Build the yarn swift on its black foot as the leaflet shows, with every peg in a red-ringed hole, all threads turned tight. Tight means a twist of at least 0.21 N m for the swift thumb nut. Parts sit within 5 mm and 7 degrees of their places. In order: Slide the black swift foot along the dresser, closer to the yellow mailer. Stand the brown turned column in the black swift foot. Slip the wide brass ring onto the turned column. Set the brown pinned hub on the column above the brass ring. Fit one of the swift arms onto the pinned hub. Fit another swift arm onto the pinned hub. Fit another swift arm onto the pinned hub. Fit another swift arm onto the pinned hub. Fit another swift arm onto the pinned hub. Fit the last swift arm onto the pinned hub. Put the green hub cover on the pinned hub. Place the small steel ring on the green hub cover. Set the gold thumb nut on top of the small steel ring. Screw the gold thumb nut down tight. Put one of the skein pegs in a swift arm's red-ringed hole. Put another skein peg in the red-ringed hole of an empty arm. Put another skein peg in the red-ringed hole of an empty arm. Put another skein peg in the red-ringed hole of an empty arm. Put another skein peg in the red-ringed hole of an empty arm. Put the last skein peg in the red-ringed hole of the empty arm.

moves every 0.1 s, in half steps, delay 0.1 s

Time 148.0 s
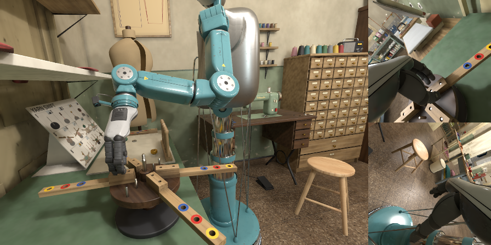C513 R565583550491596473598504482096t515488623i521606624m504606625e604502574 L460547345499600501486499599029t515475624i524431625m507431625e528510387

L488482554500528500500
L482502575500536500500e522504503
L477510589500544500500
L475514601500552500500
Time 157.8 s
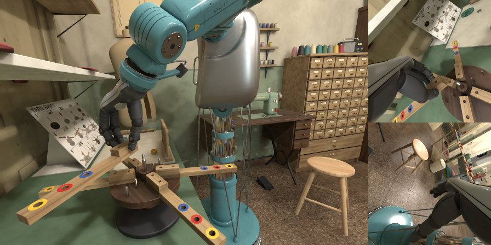C513 R565583550491596473598504482096t515488623i521606624m504606625e604502574 L469536334499600501594502465017t515468623i523436625m507436625e541454356

L500548498
L500526500
L500510500e502516502
L500504500e504514502
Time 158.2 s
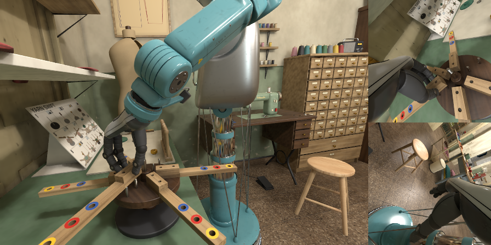C513 R565583550491596473598504482096t515488623i521606624m504606625e604502575 L469545333499600501594502465017t515468623i523436625m507436625e540459357

Le504504502
hold
hold
hold
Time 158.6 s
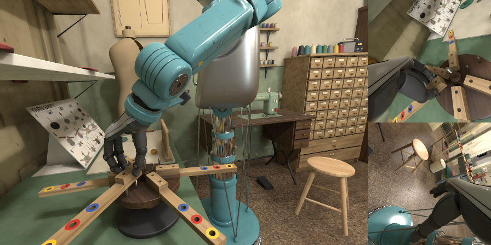C513 R565583550491596473598504482096t515488623i521606624m504606625e604502575 L470546333499600501594501465017t515468623i523436625m507436625e541461357

L500500500500498502500
L500502502498498502500
L500504504498498502500
L500506502
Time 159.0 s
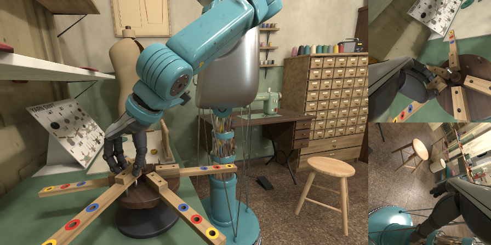C513 R565583550491596473598504482096t515488623i521606624m504606625e604502575 L469546334498600500594502466017t515468623i523436625m507436625e541461357

L498508500
L498510500
L500508500
L500508500
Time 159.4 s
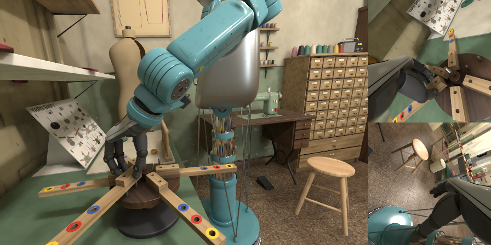C513 R565583550491596473598504482096t515488623i521606624m504606625e604502575 L469548334497600500594502466017t515468623i523436625m507436625e541462357

L500506500
hold
hold
L500510500e502514504
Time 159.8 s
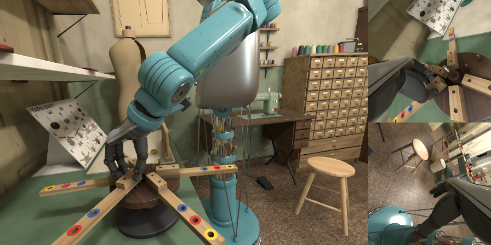C513 R565583550491596473598504482096t515488623i521606624m504606625e604502575 L469549334498600500594502466017t515468623i523436625m507436625e541463357

L500520500498500500500e502522506
L500522500e498522504
L500518500t502486495i499508497m499507497e498518504
L500510500t500495498i500503499m500502499
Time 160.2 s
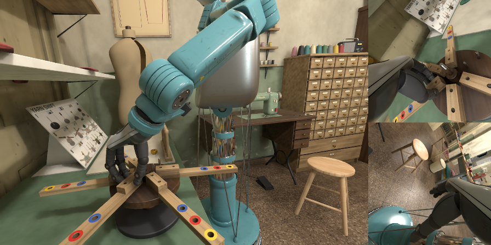C513 R565583550491596473598504482096t515488623i521606624m504606625e604502574 L469552334498600499594502466017t515468623i523436625m507436625e541466358

Lt500501500i500499500m500499500
Lt500501500i500499500
Lt500501500i500498500m500498500
Lt500502500i500498500m500498500
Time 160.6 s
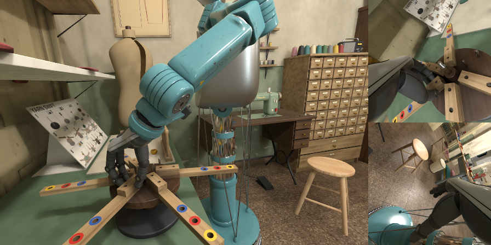C513 R565583550491596473598504482096t515488623i521606624m504606625e604502574 L469553334497600499594502466020t515470624i524435625m507434625e541467358

Lt500502500i500497500m500497500
Li500498500m500499500
Lt500503500
hold
